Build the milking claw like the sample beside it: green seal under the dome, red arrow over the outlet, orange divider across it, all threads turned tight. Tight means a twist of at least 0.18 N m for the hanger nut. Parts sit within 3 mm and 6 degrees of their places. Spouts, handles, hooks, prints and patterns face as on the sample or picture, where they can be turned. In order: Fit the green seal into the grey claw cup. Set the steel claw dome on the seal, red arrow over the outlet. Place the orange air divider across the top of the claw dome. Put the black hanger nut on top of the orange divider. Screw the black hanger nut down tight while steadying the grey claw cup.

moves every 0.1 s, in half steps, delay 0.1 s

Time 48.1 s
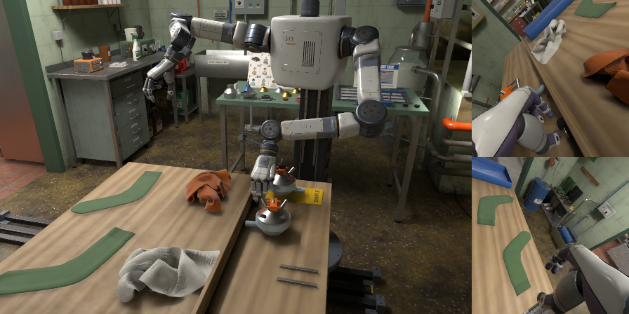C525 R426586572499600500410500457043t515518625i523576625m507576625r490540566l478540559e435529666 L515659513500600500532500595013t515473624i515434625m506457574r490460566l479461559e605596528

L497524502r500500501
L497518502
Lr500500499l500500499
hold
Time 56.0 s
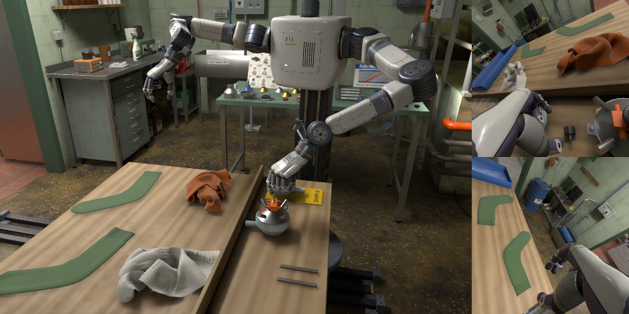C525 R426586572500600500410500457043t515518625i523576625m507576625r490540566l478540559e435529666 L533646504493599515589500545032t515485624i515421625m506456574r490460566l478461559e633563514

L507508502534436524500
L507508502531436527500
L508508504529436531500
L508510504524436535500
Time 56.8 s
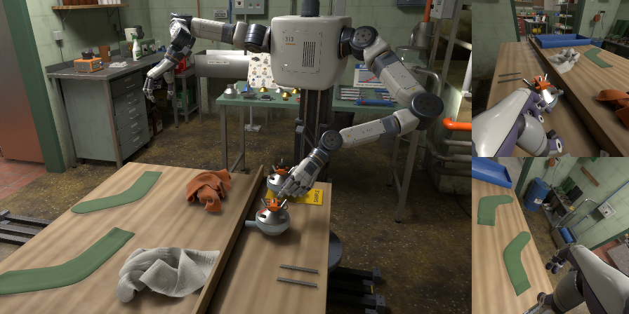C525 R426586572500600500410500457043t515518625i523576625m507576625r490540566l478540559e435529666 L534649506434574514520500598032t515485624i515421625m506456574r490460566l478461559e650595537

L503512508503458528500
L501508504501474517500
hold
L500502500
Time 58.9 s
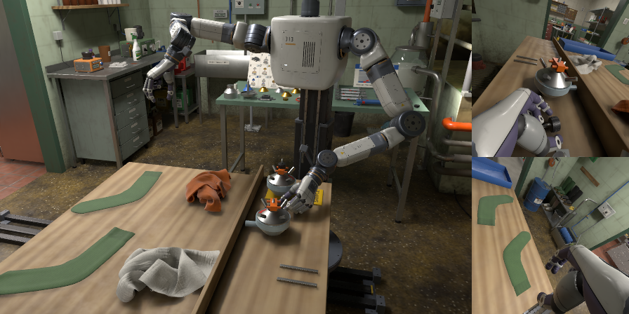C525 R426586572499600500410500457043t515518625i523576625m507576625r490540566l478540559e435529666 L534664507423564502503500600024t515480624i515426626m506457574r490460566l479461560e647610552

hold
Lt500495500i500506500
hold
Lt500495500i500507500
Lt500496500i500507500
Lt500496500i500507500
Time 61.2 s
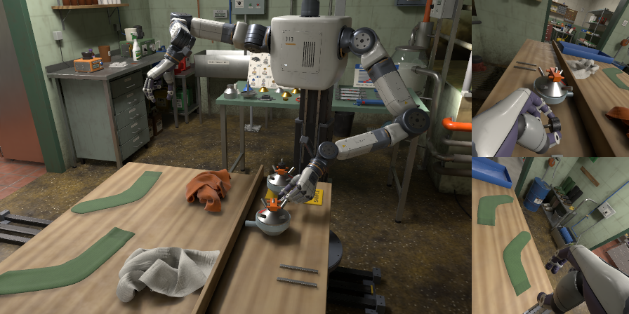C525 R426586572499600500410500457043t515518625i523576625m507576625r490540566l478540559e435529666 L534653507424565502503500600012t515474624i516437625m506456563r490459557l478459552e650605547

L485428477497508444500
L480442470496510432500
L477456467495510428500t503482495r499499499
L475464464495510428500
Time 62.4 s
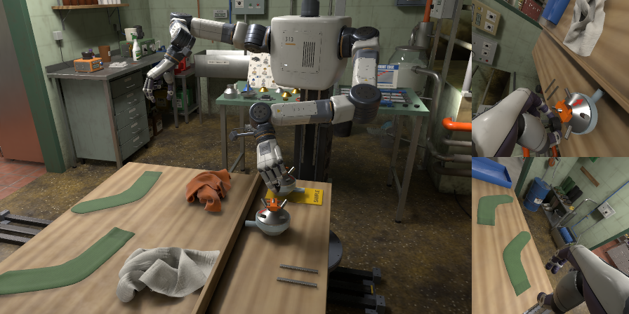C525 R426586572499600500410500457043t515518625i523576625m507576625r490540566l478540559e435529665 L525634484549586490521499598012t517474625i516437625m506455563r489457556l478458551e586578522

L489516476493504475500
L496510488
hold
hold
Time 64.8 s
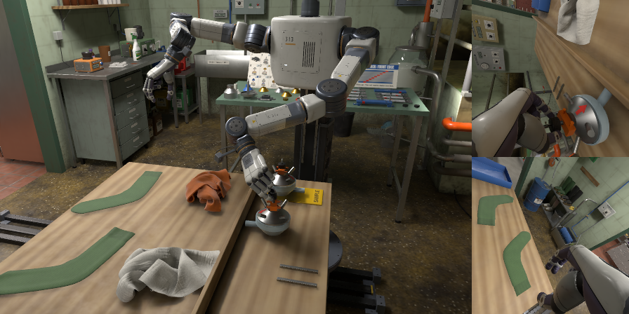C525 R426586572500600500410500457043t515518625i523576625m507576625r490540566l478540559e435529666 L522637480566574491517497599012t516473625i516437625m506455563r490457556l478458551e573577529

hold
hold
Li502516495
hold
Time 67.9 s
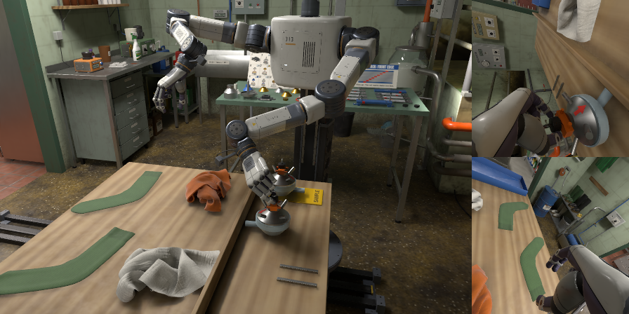C525 R442595555498600498416497446052t515513625i523580625m507580625r490540566l478540559e435525642 L523636479567574491515499599022t516479624i515428625m506455564r490458557l478459552e573577528

R576554422495472504500 L505468496502454529500m500501507r500501503l501501503
R573556421494470502500 L506478495498442537500m500499506r500499505l500500502
R573558421494468502500 L506482495493438540500m500499504l500500502
R572556422494468502500e524526419 L509484496489436539500
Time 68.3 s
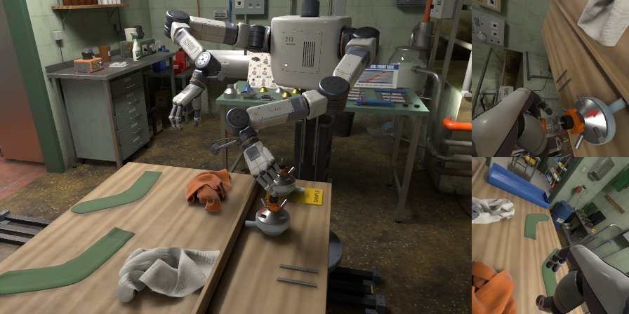C525 R457607539497600495429494430052t515513625i523580625m507580625r490540566l478540559e438530624 L523630479550586509483499599025t515481624i515425625m506457572r490459563l478461556e573575527

R572556422493468500500e529528420 L509484498485436537500r500500502l501500502
R572558422493468500500 L508484501481438535500
R570560424493468500500 L507484502479442531500r500501501l500500502
R570560424493468500500 L507486502481452525500r500501501l500500502
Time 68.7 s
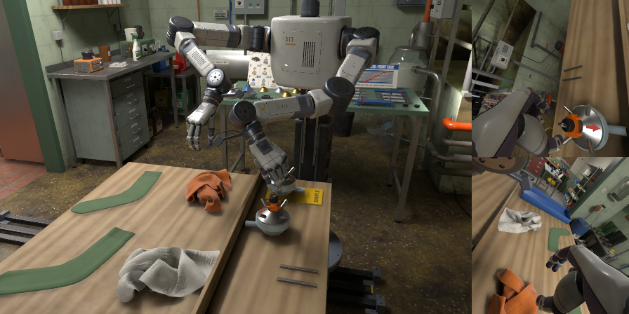C525 R472618523497600491447491416052t515513625i523580625m507581625r490540566l478540559e444537607 L524627479519597514442500582026t515481624i515425625m506457574r490459565l479461558e577577526

R570558424493468500500 L502488503487466515500e510502497
R568558425493470500500 L501494502492482506500
R567560423493472500500
R567562423494474502500 L500500500500500500500
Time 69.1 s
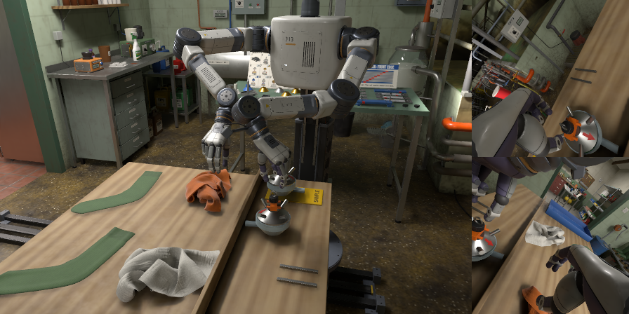C525 R487631507500599486467487407052t515513625i523580625m507581625r490540566l478540559e454547594 L524625479507599508426500568026t515481624i515425625m506457574r490460566l479461560e578577526

R569562422496476501500
R566562424494480499500e569570449
R559560429494484499500e570572459
R544552446497490500500e562558470
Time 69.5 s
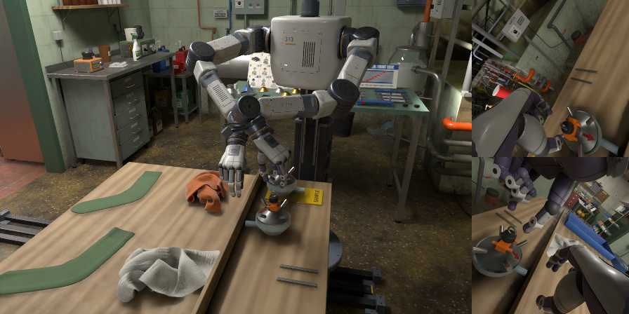C525 R501644491502599484482484403052t515513625i523580625m507581625r490540566l478540559e468560583 L524625479507599508427500568026t515481624i515425625m506457574r490460566l479461560e578577526

R528538464497494500500
R511520481
hold
R497498500498500501500
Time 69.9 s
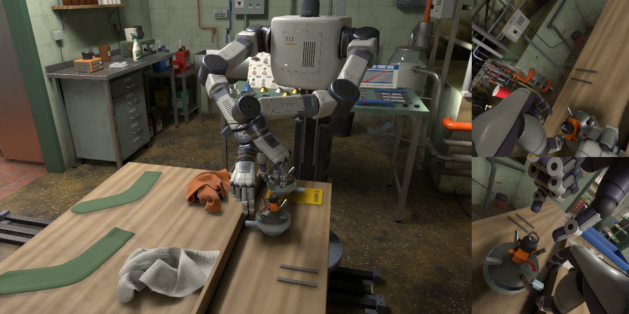C525 R507650484503598482486483402052t515513625i523580625m507581625r490540566l478540559e475565580 L524625479507599508427500568026t515481624i515425625m506457574r490460566l479461560e578577526

hold
hold
R498518494t500506500i500495500m500495500
R498536491
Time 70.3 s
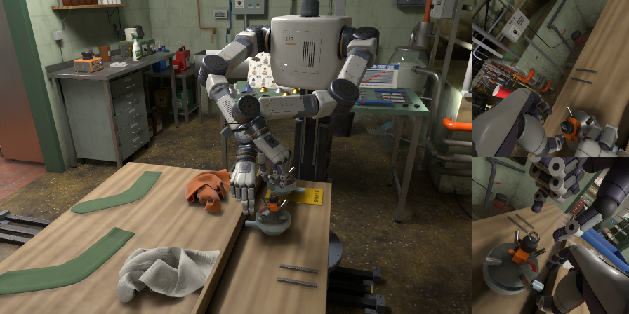C525 R507650484503598482486482402052t515513625i523580625m507580625r490540566l478540559e475566580 L524625479507599508427500568026t515481624i515425625m506457574r490460566l479461560e578577526

R501548492500498500500t500506500i500495500m500495500
R501546492t500505500i500495500m500495500
R501538492t500504500i500495500m500495500
R504530495t500504500i500495500m500495500
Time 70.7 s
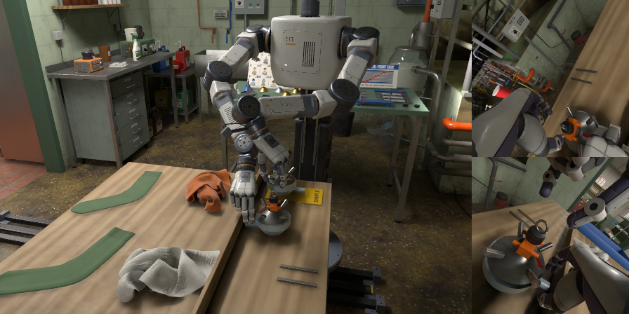C525 R507660482503598482487483402037t515521625i523573626m507573625r490540566l478540559e481573579 L524625479507599508427500568026t515481624i515425625m506457574r490460566l479461560e578577526

R500518497t500504500i500495500m500495500
Rt500505500i500495500m500495500
Rt500505500i500495500m500495500
Rt500505500i500495500m500495500
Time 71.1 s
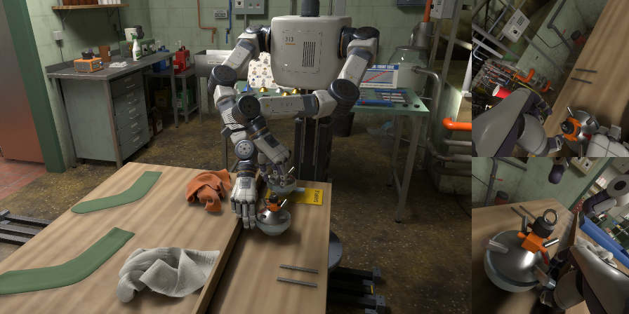C525 R507662482503598482487482402026t515526625i523566626m507567625r490540566l478540559e483575579 L524625479507599508427500568026t515481624i515425625m506457574r490460566l479461560e578577526

Rt500505500i500495500m500495500
Rt499505500i500494500m500495500
Rt499505500i500494500m500495500
Rt500501500i500498500m500499500
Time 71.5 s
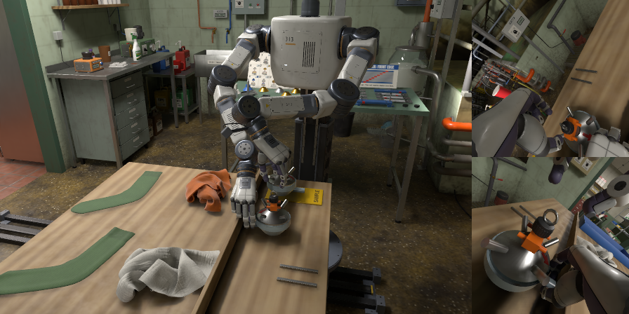C525 R507662482503598482487482402016t515531625i524561626m507561625r490540566l478540559e483574579 L524625479507599508427500568026t515481624i515425625m506457574r490460566l479461560e578577526

Rt501508497i499496498m499498498r500500499l501500499
Rt501515495i499494497m499495497r500500497l501500497
Rt502519494i499491497m499493497
Rt501517494r500500497
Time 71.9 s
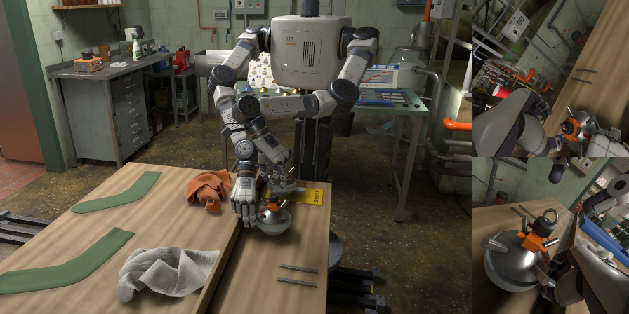C525 R507663482503598482487482402013t515532624i524560625m506561625r490540564l479540557e483575579 L524625479507599508427500568026t515481624i515425625m506457574r490460566l479461560e578577526

Ri498491497r500500497l500500498
Rm500493497l501500498 Lt500501500i500499500m500500501
Rr500500497l501501498 Lt499507501i501491501m499500509
Rl500501498 Lt499518501i504481501m498487533
Lt500524500i505478500m498458547
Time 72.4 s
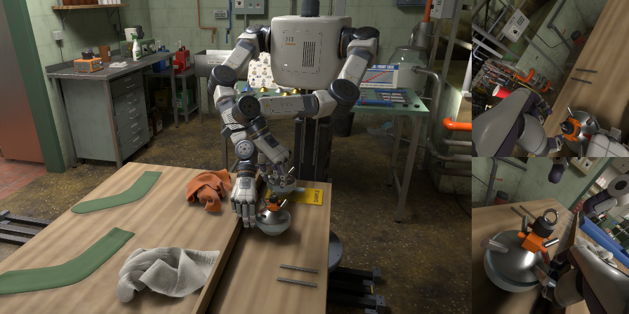C525 R507663482503598482487482402013t515532624i523560625m506560625r490540561l479540554e483575579 L524625479507599508427500568032t515485625i515419626m506457580r490460566l479461560e578577526

Rr500501497l500500498 Lt501522498i506482498m500445539
Lt501515497i505489498m502453517
Rl500501498 Li504493498m502474502
Rr500501498 Lt500503499i502496499m501488499
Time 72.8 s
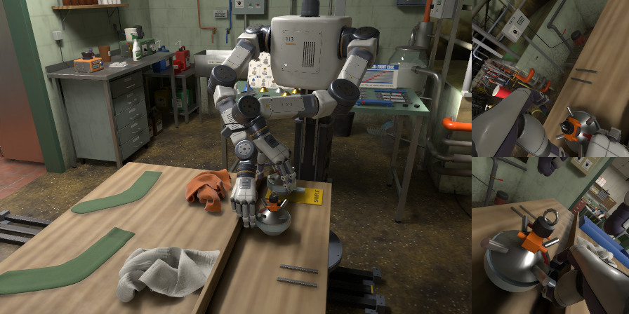C525 R507663482503598482487482402013t515532624i523560625m506560625r490541558l479540552e483575579 L524625479507599508427500568096t515510623i522397625m506401626r490460566l479461560e578577526

hold
Lm500498500
Rr499501499
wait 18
L500502500t500498501i500502501m500502500
L500506500498492501500t500489501i500509501m500506500
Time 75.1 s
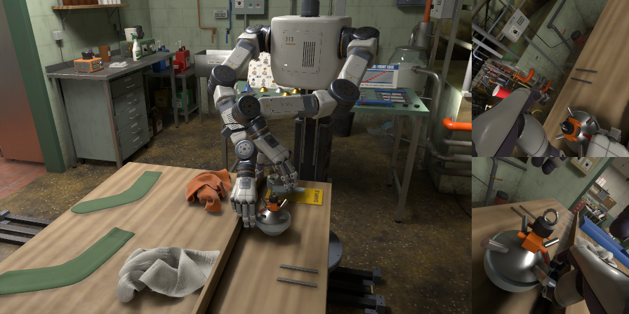C525 R507663482503598482487482402013t515532624i523560625m506560625r489543556l478542551e483575579 L524625479507599508427500568096t515512623i524394624m506394625r490460566l479461560e578577526

L501512502497482502500t500490501
L501514502495476504500m500506500
L501514502495476504500t500494500i500505500m500506500
L500510500497476502500t500493500i500506500m500506500
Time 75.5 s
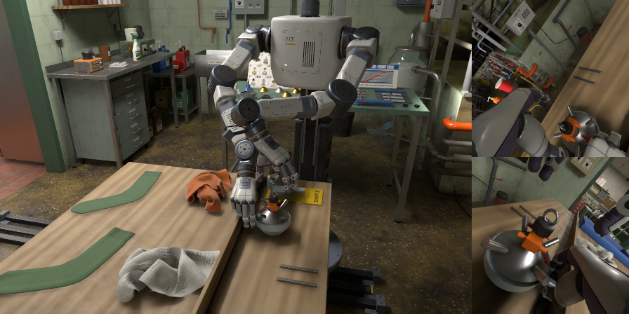C525 R507663482503598482487482402013t515532624i523560625m506560625r489543556l478542551e483575579 L524628479504600507419500559085t515502624i524403625m506401625r490460566l479461560e576578527

L500510500497476502500t500493500i500506500m500506500
L498508501494476502500t500494500i500505500m500506500
L501510502494476502500t500494500i500506500m500505500
L501510502494476502500t500494500i500506500m500505500
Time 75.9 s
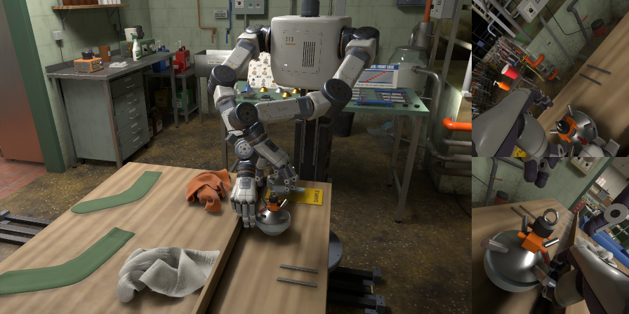C525 R507663482503598482487482402013t515532624i523560625m506560625r489543556l478542551e483575579 L524630479502600504410500544069t515494624i524411625m506409625r490460566l479461560e572578529

L500512500496476501500t500495500i500506500m500505500e480486507
L500512500496476501500t500495500i500505500m500505500e481480505
L500514500496480501500t500496500i500505500m500505500e482482503
L500516500497488502500t500496500i500505500m500505500e488490501
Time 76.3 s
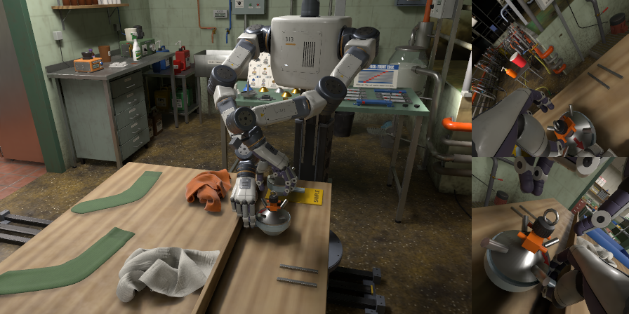C525 R507663482503598482487482402013t515532624i523560625m506560625r489543556l478542551e483575579 L524632479500600501404500528056t515487624i524418625m506415625r490460566l479461560e568575531

L500518500t500496500i500505500m500505500
L500518500t500496500i500505500m500505500
L500518500i500505500m500505500
L498518501t500497500i500505500m500505500
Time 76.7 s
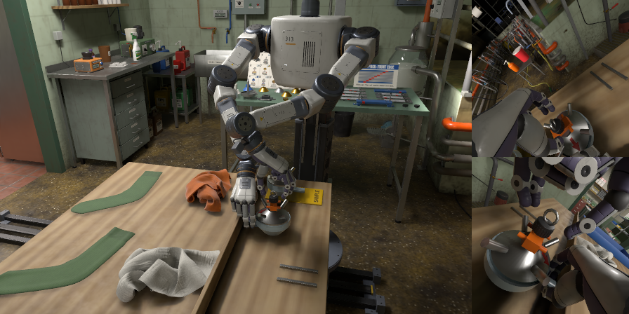C525 R507663482503598482487482402013t515532624i523560625m506560625r489543556l478542551e483575579 L524636479499600500403499525045t515483624i524424625m506421625r490460566l479461560e567575532

L500516500t500497500i500505500m500505500e491494502
Lt500497500i500504500m500504500e494494499
Lt500497500i500504500m500504500
Lt500497500i500504500m500504500
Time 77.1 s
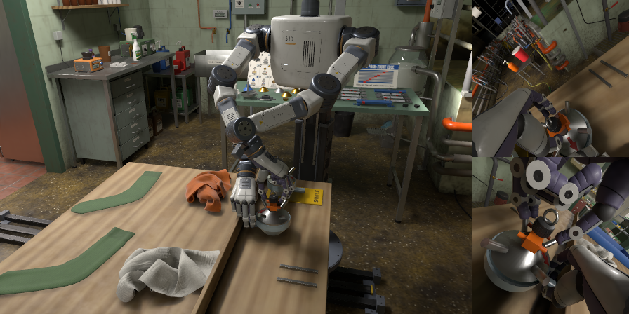C525 R507663482503598482487482402013t515532624i523560625m506560625r489543556l478542551e483575579 L524638479500600500403500525036t515479624i524430625m506427625r490460566l479461560e566574532

Lt500497500i500504500m500504500
L500500500t500502500i500504500m500504500
L500500500500504500500i500504500m500504500
L499500498500526500500i500505500m500504500e537508476
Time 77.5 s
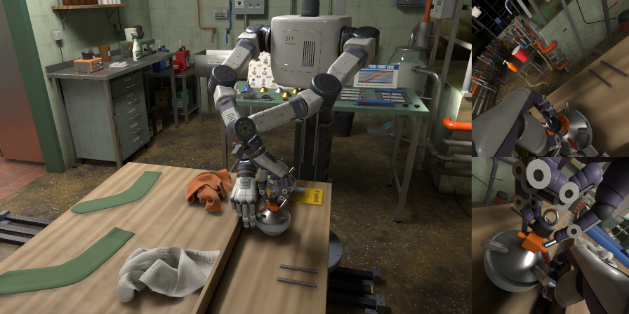C525 R507663482503598482487482402013t515532624i523560625m506560625r489543556l478542551e483575579 L524638479499600500403499525030t515478624i524435625m506432625r490460566l479461560e567574532

L500500500500552500500i501500500m500504500
L501502502500578500500i500499500m501504500
L501502502500596500500m501504500e605512452
L500500500500608500500t500497500i499502500m501500500
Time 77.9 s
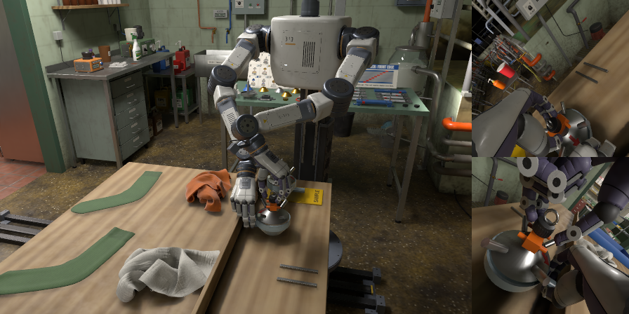C525 R507663482503598482487482402013t515532624i523560625m506560625r489543556l478542551e483575579 L524638479500600500421500561029t515480624i524435626m506436625r490460566l479461560e584578523

L498500501502610499500t500490499i499506499m500502499r500500498l500500499
L498500501503610500500t501483496i499510497m499506497r500500497l501500497
L498500501501610502500t501481495i499511496m499509496
Rt502516495i499490496 L500500503501610502500r500500497l501499497
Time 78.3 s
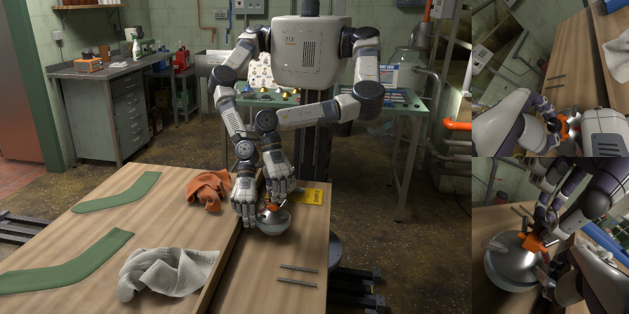C525 R507663482503598482487482402013t515532624i523560625m506560625r489543556l478542551e483575579 L524639479501600501488499599021t516474623i524438625m506438624r490460564l479461558e605576517

L500500503500608500500t501484496i498511497m500508497r500500497l501500497e586476487
L500500500501606502500r500500497l500500498
L500500500501598502500t501483496r500500497l500500498
L500500500501590502500r500500497l500500498
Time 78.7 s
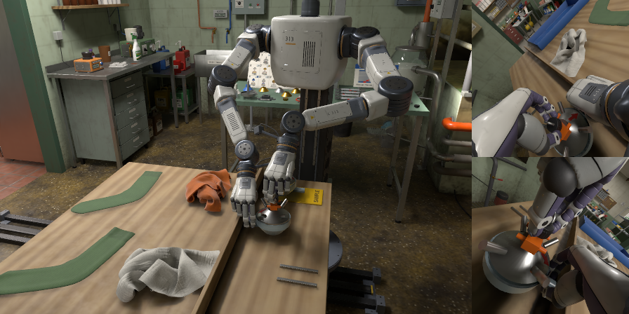C525 R507663482503598482487482402013t515532624i524560625m506560625r489543556l478542551e483575579 L524639480501600500559499580020t516474624i524439625m506439624r491460560l479461555e620571514

L499500498501580502500e517472492
L499500496501570502500r500499498l500499498
L499500496501566502500
L499500496500566500500
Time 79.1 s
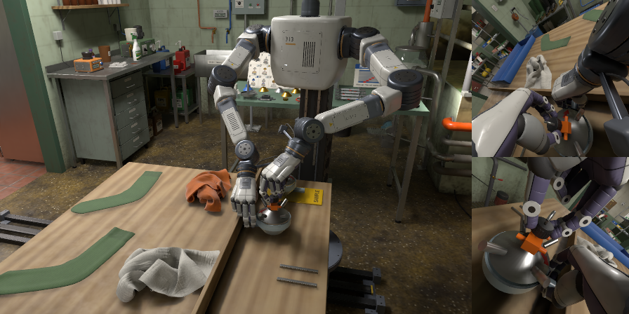C525 R507662482503598482487482402013t515532624i524560625m506560625r489543556l478542551e483575579 L524639480501600500593499537020t516473624i524438625m506438624r491460558l479460552e621567513

L499500496500568500500t500483495r499499499l500499499
L499500498503570500500
L499500498503580500500e440534511
L499502498502594499500r500498499
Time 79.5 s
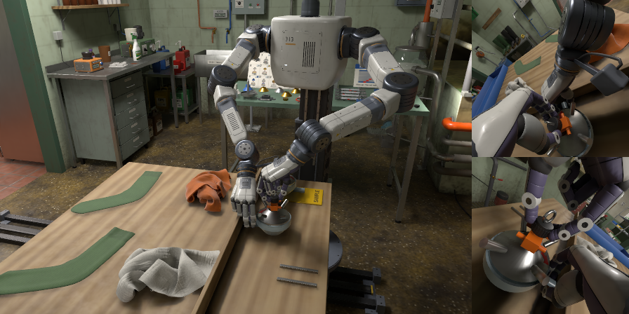C525 R507662482503598482487482402013t515532624i524560625m506560625r489543556l478542551e483575579 L524638479500600499599499490020t516473624i524438626m506438624r490459557l478459551e614572514

L500502500500592500500
L500500500500578500500
L500500500502564499500
L500500500502540499500
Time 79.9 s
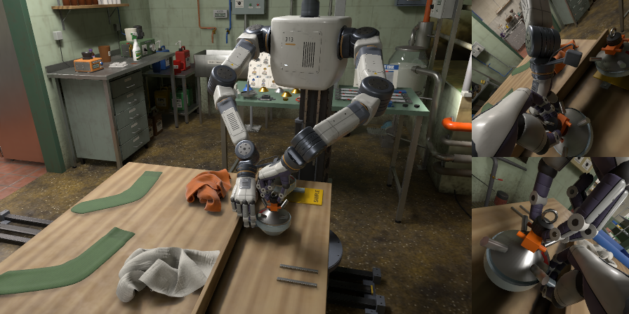C525 R507662482503598482487482402013t516532624i524560625m506560624r489543556l478542551e483575579 L524639479500600499576500435020t516473624i524438626m506438624r490457556l478459551e592572518

hold
hold
hold
L500500500500498500500t500492498i499506498m500504499
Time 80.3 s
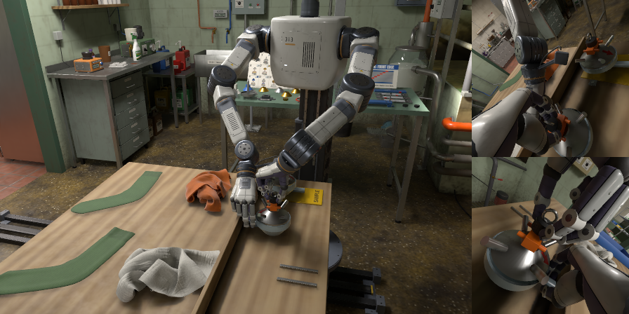C525 R507662482503598482487482402013t516532624i524560625m506560624r489543556l478542551e483575579 L524639479500600500568500427020t515473624i524438626m506438624r490457556l478459551e588571519

L500500500500496500500t501500500i500500501m500501500
L500500500500492500500t500502500i500498500m500498500
L502500499499488498500t500504500i500496500m500496500
L502502499499464498500t500508500i500489499m500490500r500501502l500501502
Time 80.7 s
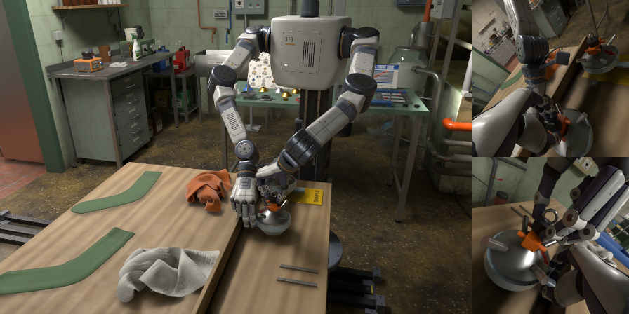C525 R507663482503598482487482402013t516532624i524560625m506560624r489543556l478542551e483575579 L524639479500600500571500430024t515475624i524436626m506436625r490457556l478459551e591572518

L500500500500438500500t500506500i500488499m500489500r500503503l501503503e602512482
L502500499501418502500t500502500i500492499m500493500r500501505l500502505
L500498500501410502500i500498500r500501503
L500500503500412503500r500500502l500500502
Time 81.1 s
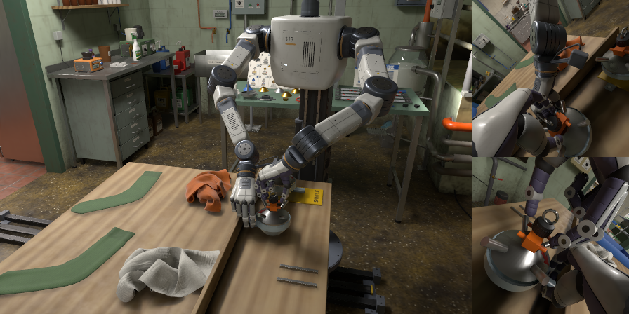C525 R507663482502598482487482402013t516532624i524560625m506560624r489543556l478542551e483575579 L524639479501600500594499467040t515481624i524425625m507426625r490459560l478461555e611574515

L498500504498418501500r500500502l501500502
L498500501501424502500i500501500r500500502
L498498501501428502500r500500502l501500502
L498500501501430502500r500500502l500500502
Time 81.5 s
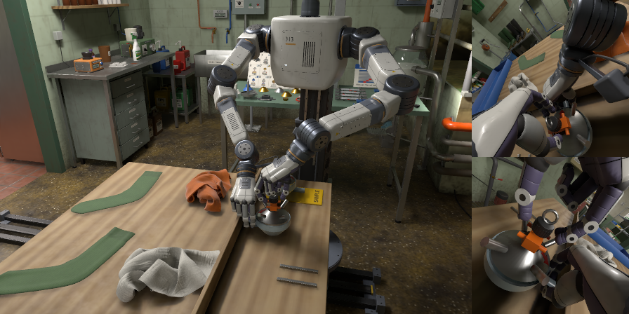C525 R507663482503598482487482402013t516532624i524560625m506560624r489543556l478542551e483575579 L524639479501600500597499523039t515480624i524426625m507426625r490459563l479461557e621570514

L500500500500430500500r500500502
L500500500500426500500r500500502
L499500498500416500500
L498498497500406500500r500501501
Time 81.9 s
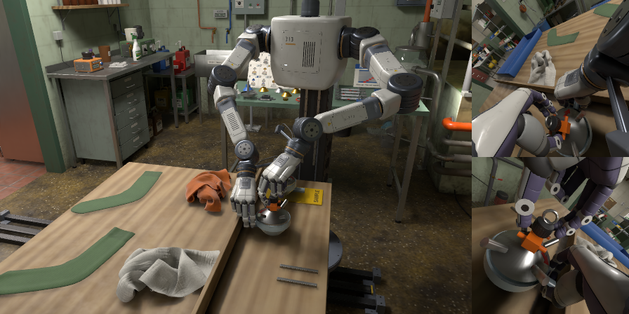C525 R507663482503598482487482402013t516532624i524560625m506560624r489543556l478542551e483575579 L524639480500600501574499567039t515480624i524426625m507426625r490459565l478461559e621573515

L499500498500398500500
L499500498499394498500e426526512
L500502500499390498500
L499500498499388498500
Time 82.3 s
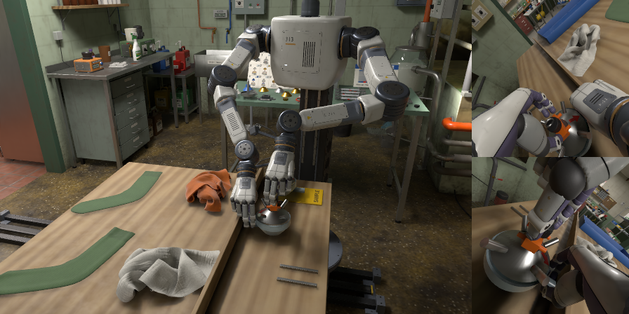C525 R507663482503598482487482402013t516532624i524560625m506560624r489543556l478542551e483575579 L524638479499600500512500599039t515480624i524426625m507426625r490460566l479461559e607579517

L500502500500390497500e392514527
L501502502502390499500
L501500502502390499500
L500502503502392499500
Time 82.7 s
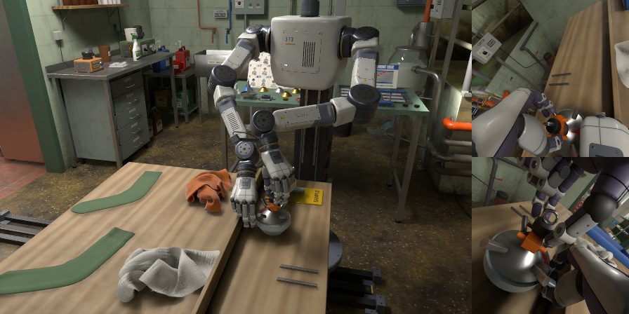C525 R507663482503598482487482402013t515532624i524560625m506560624r489543556l478542551e483575579 L524638479499600500439499579039t515480624i524426625m507426625r490460566l479461559e586581524

L500500503500406497500
L501502504500422497500e401454538
L501500502502450499500
hold
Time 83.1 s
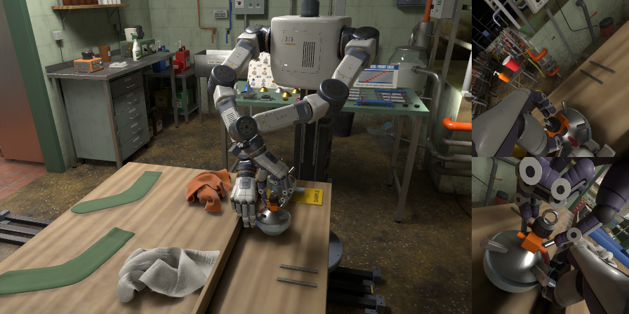C525 R507663482503598482487482402013t515532624i524560625m506560624r489543556l478542551e483575579 L524639479500600500404500529039t515480624i524426625m507426625r490460566l479461559e566574532

hold
hold
hold
L501500502t500497500i500503500m500503500
